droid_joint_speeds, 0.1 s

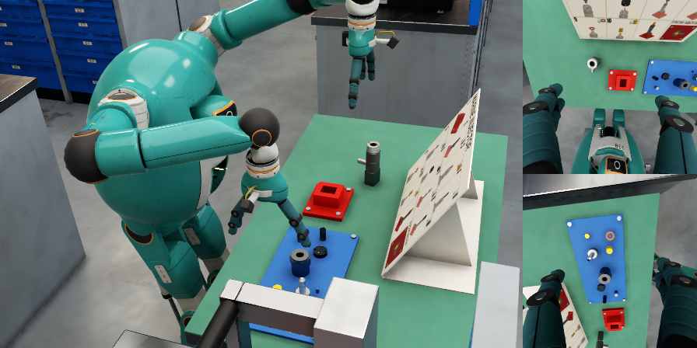R joints 100 92 -80 97 -72 94 31, 432 -403 1090, 0 2 -100, -100 6 0, 126, tips 0 -75 146, 12 74 147, -12 74 147. L joints 121 31 -74 54 -71 107 -37, 513 19 1204, 0 0 -100, 0 -100 0, 126, tips 0 75 145, 12 -74 147, -12 -74 147. Torso joints 483. Base. Camera 787 -1260 1849, -32 76 -56, 94 34 -7

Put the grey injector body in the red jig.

[0.02, -0.05, -0.01, 0.04, -0.09, 0.00, -0.14, 0.00, 0.000, 0.000, 0.000, 0.000, 0.000, 0.000, 0.000, 0.000, 0.000, -0.01, 0.00, 0.00, 0.01, 0.00, 0.00, 0.01, 0.00, 0.000, 0.000, 0.000, 0.000, 0.000, 0.000, 0.000, 0.000, 0.000, 0.002, 0.000, 0.000, 0.00]
